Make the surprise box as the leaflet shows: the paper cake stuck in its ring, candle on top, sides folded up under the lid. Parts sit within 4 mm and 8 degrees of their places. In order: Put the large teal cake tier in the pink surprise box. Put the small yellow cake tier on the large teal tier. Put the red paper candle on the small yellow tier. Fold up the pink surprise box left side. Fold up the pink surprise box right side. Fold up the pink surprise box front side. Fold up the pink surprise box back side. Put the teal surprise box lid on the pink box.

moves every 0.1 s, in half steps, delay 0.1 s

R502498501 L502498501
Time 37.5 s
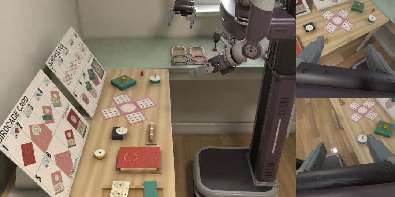C531 R533631635474558423404495529094e549529680 L540633517436558551565505576094e579531493

B501501504
B505502514
B510505528
B516507542
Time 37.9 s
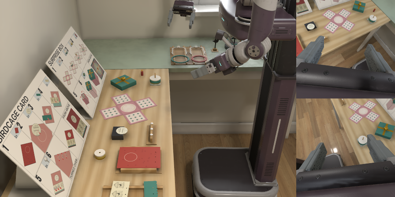C531 R532630633475558422404495527094e547529679 L541632515435558550563505577094e580531492

B520510554
B523512565
B525514571
B527514576
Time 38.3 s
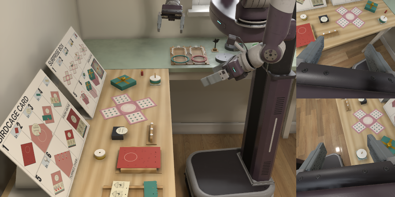C531 R520631617487558419401495513094e528529665 L546632502429558540551505586094e589531485

B528515578
B527514575
B526514572
R501500501 B523512564
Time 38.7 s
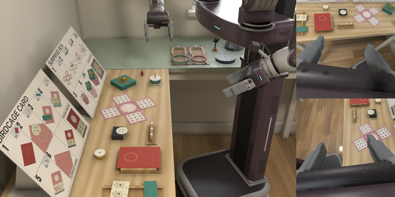C531 R507631588507558419401495488094e505529639 L560633482421558521529504596094e604531477

B520510555
B515507543
B511505530
B506503515
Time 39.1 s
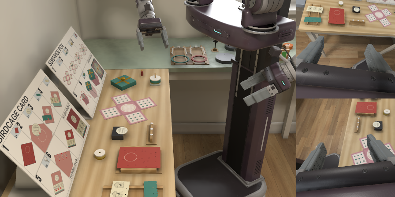C531 R502631568519558421404495473094e492529617 L571633472419558509514504599094e616531473

hold
hold
R500506534506508501486 B500500500
R501516566512516499500
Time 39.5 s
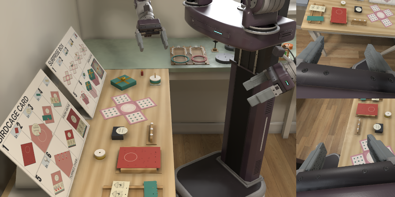C531 R502631567520558421404495472094e490529613 L572632472419558508513505599094e618530473

R503524592516520498500
R502526605520522498500
R502528612522524499500
R502528612523526498500
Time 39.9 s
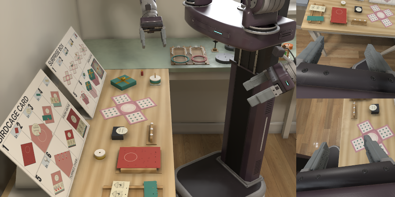C531 R502636586509567426401498487080e491529628 L572632471419558508513504599094e618531473

R503528609523524498500
R502526605523522498500
R502522588519520499500
R502518568514516499500
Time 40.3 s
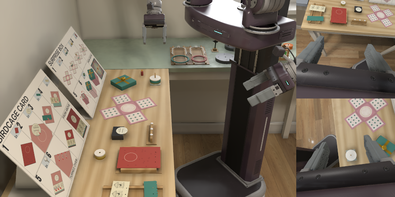C531 R502641607497577436400500504080e499529646 L572632472419558508513505599094e618531473

R501510539509508499500
hold
R500500503
hold
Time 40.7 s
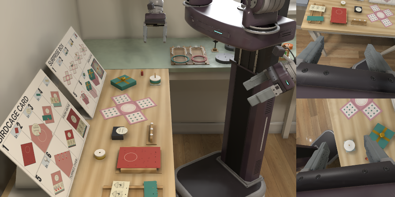C531 R502643614494579439400500509080e502529652 L572632472419558508513505599094e618531473

hold
R501508502e498506501 L501506502e500508500
R501520502e498520501 L501520502e500520500
R500534500e498534501 L500534500e500536500
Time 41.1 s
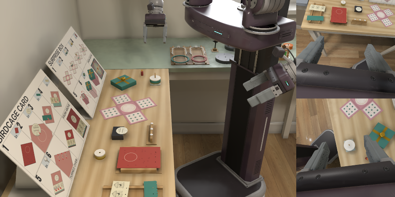C531 R502644614495580440400500509080e502529652 L572634472419558508513505599094e618531473

R500546500e497546500 L500544500e500546497
R500554500e497554502 L498552501e501552494
R500550500e497550502 L498552501e502552496
R498544501e500544500 L500546500e500546500
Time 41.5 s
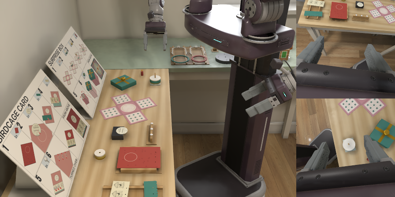C531 R502653614495580440400500509080e501539652 L572642472419558508513505599094e618540472

R498544501e500544500 L500542500e501544502
R500542500e500542500 L501542502e500542503
R500542500e502542499 L501542502e500544500
R501542502e502542499 L500542500e500542500
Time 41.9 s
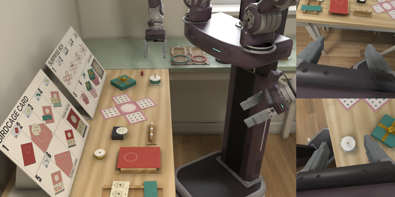C531 R502663614494580440400500509080e501548653 L572653472419558508513505599094e618550472

R501544502e500544500 L500542500e500544500
R500542500e500542500 L500542500e500544500
R500538500e500538497 L500538500e500538503
R500526500e505526496 L500526500e498528507
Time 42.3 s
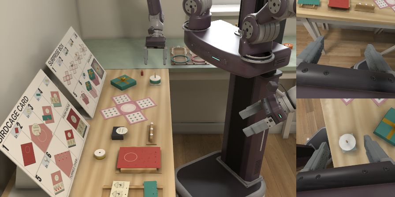C531 R502673614495580440400500509080e501557653 L572662472419558508513505599094e618559472

hold
hold
hold
hold
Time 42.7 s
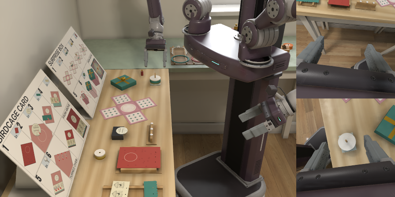C531 R502675614494580440400500509080e502560652 L572664472419558508513505599094e618562473

hold
R499526491
R499550481
R499554478503500500500 L498500501
R500544483
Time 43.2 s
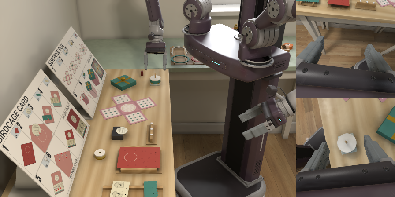C531 R502680612495580440400500509080e499566652 L572664472419558508513505599094e618563473

R501540484
R499534486
R499522491
hold
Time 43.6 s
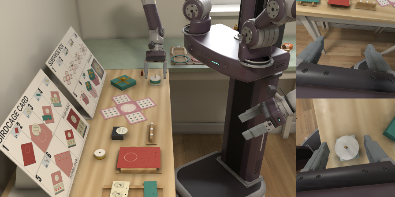C531 R502689608495580441400500509080e495575649 L572665472419558508513505599094e618563473

hold
R501498502500500500468
hold
hold
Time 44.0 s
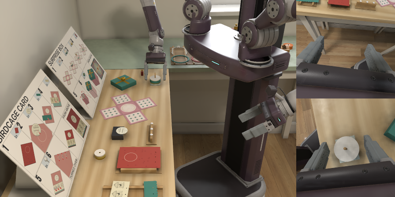C531 R502690608494580441400500509071e495576649 L572665472419558508513505599094e618563473

hold
hold
hold
R500500500500500500495
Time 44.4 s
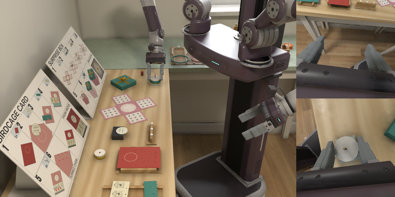C531 R502690608494580441400500509051e495576649 L572665472419558508513505599094e618563473

hold
hold
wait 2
R496470498
R493442490
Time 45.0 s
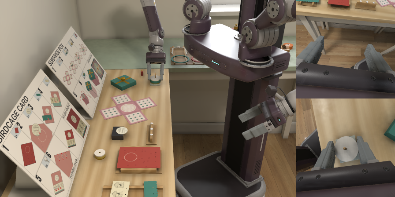C531 R502689608495580441400500509050e495576649 L572665472419558508513505599094e618563473

R481436464
R467448438497500500500
R457470417
R451488409
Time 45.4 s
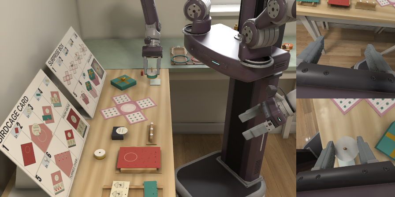C531 R498679601495581441400500509050e495564638 L572665472419558508513505599094e618563473

R449496406497502502500
R449496409
R451496409
R450496408
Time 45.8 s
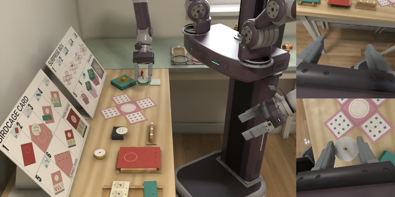C531 R487677580494580441400500510050e492563618 L572665472419558508513505599094e618563473

R451498409
R451500409498502501500
R452510414
R457520420
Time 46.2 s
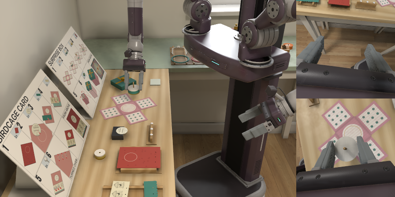C531 R478677564494580441401500510050e491563601 L572665471419558508513505599094e618563473

R471534447
R487542475498502501500
R495530494
hold
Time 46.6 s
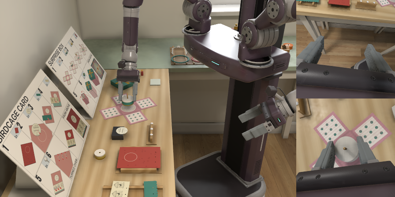C531 R471684551494580440401500511050e489571592 L572665471419558508513504599094e618563473

hold
hold
hold
hold
R501498504
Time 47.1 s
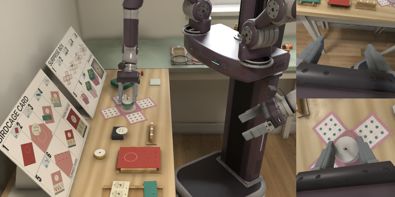C531 R471686551493580440401500511050e488573592 L572665471419558508513504599094e618563473

hold
R501498504
hold
hold
hold
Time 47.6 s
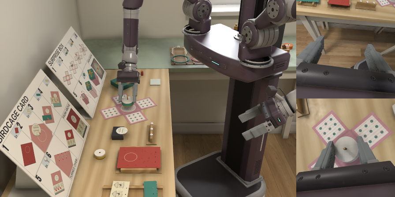C531 R471686552493580440401500511050e488572592 L572665471419558508513504599094e618563473

R501512504
R502524506
R502524506
R501518504
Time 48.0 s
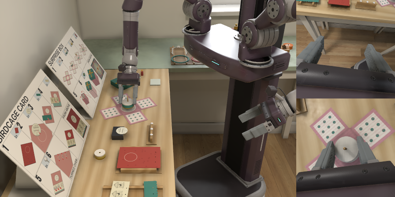C531 R471688552493580440401500511050e487575592 L572665471419558508513504599094e618563473

R500514503
R501512502
R502508503
hold
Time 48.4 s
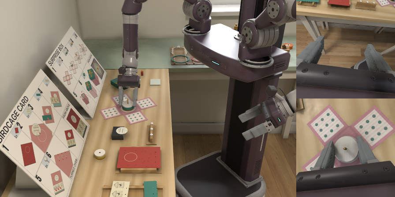C531 R471691552493580440401500511050e486578592 L572665471419558508513505599094e618563473

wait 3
R502506503
R502498503
R502492503
R501490502
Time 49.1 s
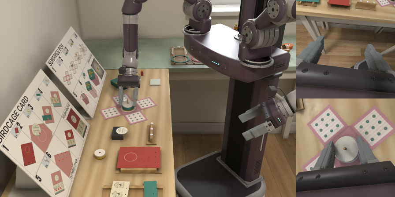C531 R471691552493580440401500511050e486578592 L572665471419558508513504599094e618563473

R501492502
hold
hold
R500504503
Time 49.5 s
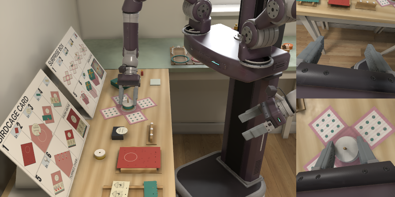C531 R471690552493580440401499511050e487576592 L572665471419558508513504599094e618563473

R500510503
R500512503
R500510503
R500510503
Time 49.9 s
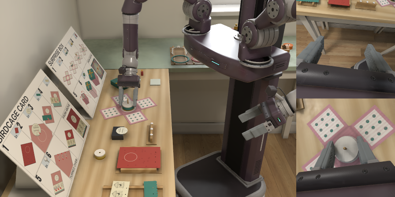C531 R471691552493580440401500511050e486578592 L572665471419558508513504599094e618563473

R500512503500500500500
hold
hold
hold
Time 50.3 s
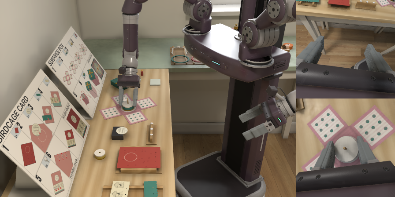C531 R471691552493579440401500511050e486578592 L572665472419558508513505599094e618563473

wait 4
R500510503
R500506503
R500500503
R500494503
R500490503
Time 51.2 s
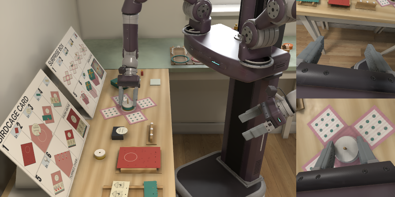C531 R471691553493580440401500511050e486578592 L572665471419558508513504599094e618563473

R501490502
hold
hold
hold
R498504501
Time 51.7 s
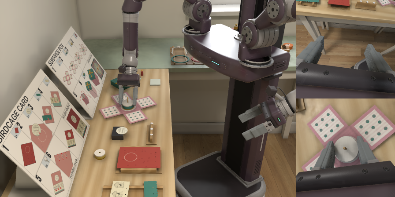C531 R471690553493580440401500511050e487576592 L572665471419558508513504599094e618563473

R501506502500500500529
R501504502
hold
hold
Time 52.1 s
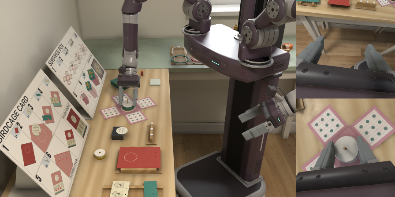C531 R471691552493580440401500511050e486577592 L572665471419558508513504599094e618563473

hold
hold
hold
hold
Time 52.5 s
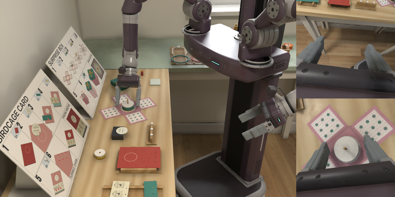C531 R471691552493580440401500511079e486577592 L572665471419558508513504599094e618563473

R501496504
R503478518
R502456530
R503444535
R502444526500500500484
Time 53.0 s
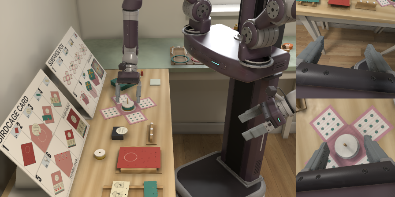C531 R471686555493580440401500511079e487573595 L572665471419558508513504599094e618563473

R493460483497504500500
R482480439497506500500
R479494409497508500500
R476496399496510501500
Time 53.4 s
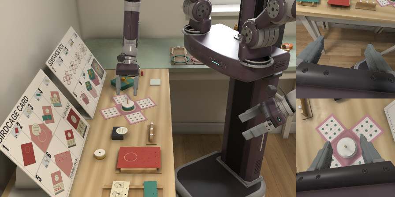C531 R470678552491579440401500514063e490566594 L572665472419558508513505599094e618563473

R476498399496510501500
R476498399497510502500
R476498399497510502500
R475496397494510502500
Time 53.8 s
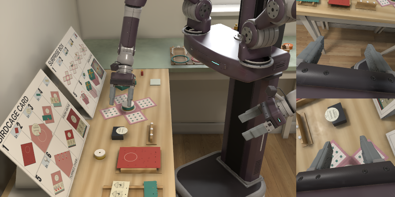C531 R464679531487578439402500520063e493570581 L572665471419558508513504599094e618563473

R475496397494510502500
R475496397494510502500
R476498399496510501500
R474498400497510502500
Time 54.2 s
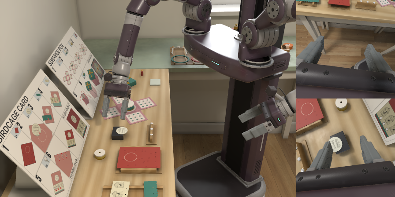C531 R460679512483577438403500526063e496576569 L572665471419558508513505599094e618563473

R474496400495510504500
R475496404495510504500
R478496419496508501500
R482496439496506501500
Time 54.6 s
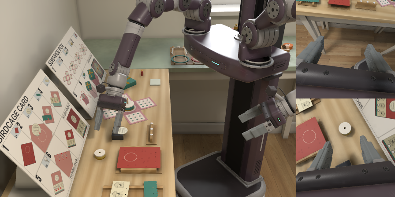C531 R454679488478575438406500533063e498585560 L572665471419558508513505599094e618563473

R490496465497504502500
hold
R497494500
hold
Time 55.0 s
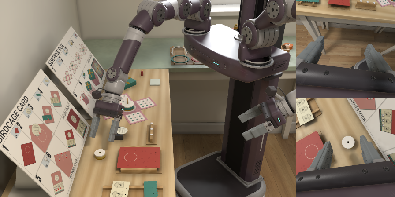C531 R452679480476574438407500536063e499591556 L572665471419558508513504599094e618563473

hold
R495520494
R491540487
R489546485498500501500
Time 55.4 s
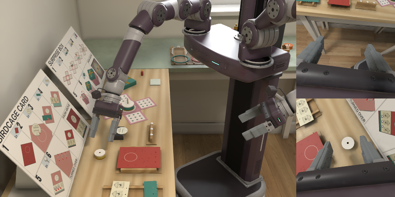C531 R451680479476574437407500536063e499592556 L572665471419558508513505599094e618563473

R491536484
R492532486
R495530489
R498518494
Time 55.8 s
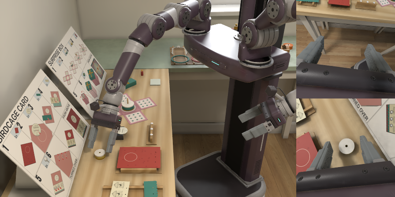C531 R449689476476574437407500536063e498605555 L572665471419558508513504599094e618563473

R499504498
hold
R500498503500500500468
hold
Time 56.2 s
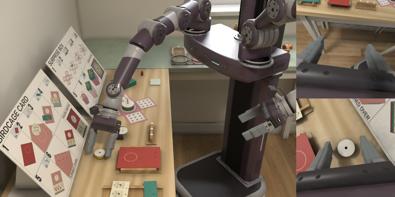C531 R449691475475574437407500536063e499609555 L572665471419558508513504599094e618563473

hold
hold
hold
R502496503498500501495
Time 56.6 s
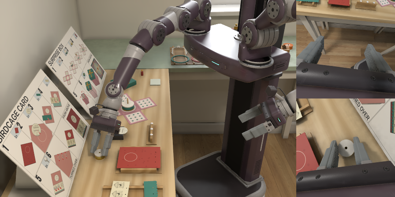C531 R449692474476574437407500536036e499609555 L572665471419558508513504599094e618563473

hold
hold
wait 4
R501496502
hold
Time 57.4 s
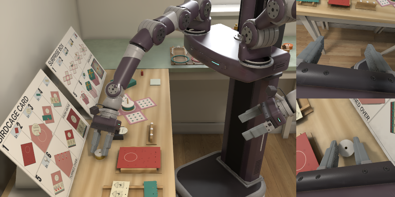C531 R449691474475574437407500536036e499609555 L572665471419558508513504599094e618563473

hold
hold
R502466506
R503434510
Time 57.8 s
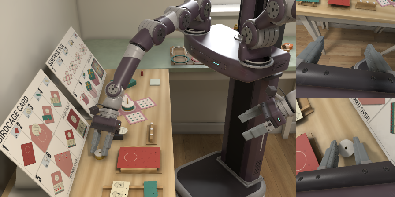C531 R449691474475574437407500536036e499609555 L572665471419558508513504599094e618563473

R510420535
R520434565500498497500
R527458592502496496500
R533482607503496498500
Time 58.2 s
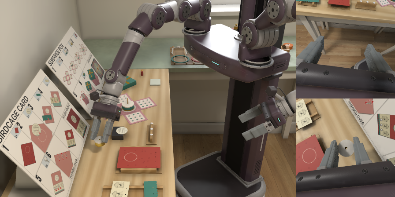C531 R450678480475573436407500536036e498591557 L572665471419558508513504599094e618563473

R534496611502496499500
R534498611502496499500
R533498610502496499500
R532498608502496499500
